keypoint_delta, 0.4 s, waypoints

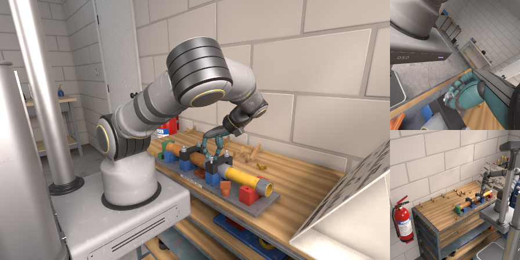R 43 277 637, -12 99 5, -87 -13 47, 13, tips 12 25 105, 19 50 105, 4 50 105. Base. Camera 411, -1 28 96, 100 4 0

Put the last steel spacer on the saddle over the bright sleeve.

R500514500490498506512501495t501514495i499491497m500495498 B500500500
